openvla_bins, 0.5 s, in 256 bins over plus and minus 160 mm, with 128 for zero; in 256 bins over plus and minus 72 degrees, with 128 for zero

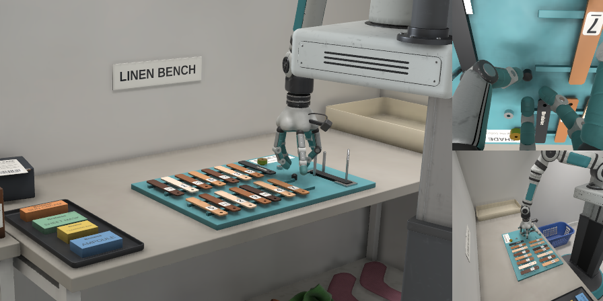R 175 31 1912, -3 96 27, -97 -9 22, 30, tips 0 -23 146, 113 -37 129, 13 18 147, -14 19 147, -111 -36 131. Camera 596, 3 -96 -27

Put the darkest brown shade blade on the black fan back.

127 148 134 128 128 128 36 128 129 128 128 128 128 128 126 128 129 127 129 128 128 128
